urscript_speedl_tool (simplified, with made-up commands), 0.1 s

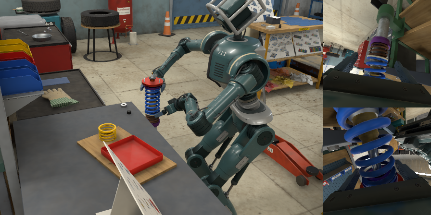R -41 699 1676, -14 0 -99, 99 1 -14, 100. L 25 819 1639, -61 59 53, -65 0 -76, 105. Base. Camera 1602, 1 43 90, 100 -2 0

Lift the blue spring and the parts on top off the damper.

right: speedl(in_tool([-0.003, -0.001, 0.004, 0.00, 0.00, 0.00]), a=5)
right: rq_move(90)
left: speedl(in_tool([0.000, 0.000, 0.000, 0.00, 0.00, 0.00]), a=5)
left: rq_move(12)
set_base([0.000, 0.000, 0.00])
